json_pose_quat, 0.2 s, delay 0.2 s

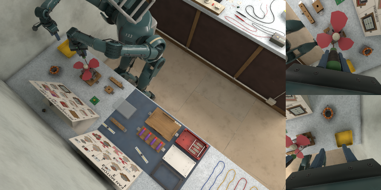R 471 -323 295, 1 0 -100, 18 -98 0, 56. L 400 -113 249, 0 0 -100, 83 -55 0, 29. Base. Camera 599 780 1422, -25 -31 -92, -77 64 0
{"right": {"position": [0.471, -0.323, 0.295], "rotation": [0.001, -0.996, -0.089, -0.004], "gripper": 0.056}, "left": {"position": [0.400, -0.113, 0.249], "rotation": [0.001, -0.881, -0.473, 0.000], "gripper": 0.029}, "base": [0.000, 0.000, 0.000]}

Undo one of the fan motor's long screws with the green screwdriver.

{"right": {"position": [0.472, -0.323, 0.295]}, "left": {"position": [0.401, -0.113, 0.252], "rotation": [0.001, -0.978, -0.207, -0.001], "gripper": 0.001}}
